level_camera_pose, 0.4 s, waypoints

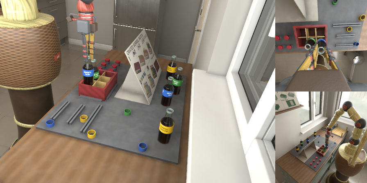R -201 423 958, 1 100 -1, -24 -1 -97, 25. Base. Camera 649, 5 53 85, 100 -9 0
R450606489501600499476499403025 B500500500

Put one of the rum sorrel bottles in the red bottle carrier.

R450615489501600499477499403000
